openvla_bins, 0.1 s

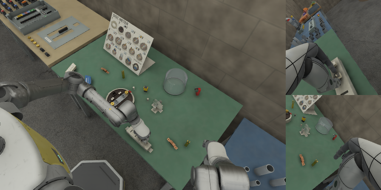R 247 251 709, -1 54 84, 23 -82 53, 54, tips 11 2 134, 16 99 135, 7 47 80, -11 43 71. L -9 253 1016, 0 53 85, -74 -57 36, 7, tips 16 -34 134, 17 -68 135, 7 -46 80, -11 -43 71. Base. Camera 1044, 1 -54 -84

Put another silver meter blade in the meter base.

128 128 128 128 128 128 134 128 128 128 128 128 128 128 128 128 128 128 128 128 128 128 128 128 128 19 128 128 128 128 128 128 128 128 128 128 128 128 128 128 128
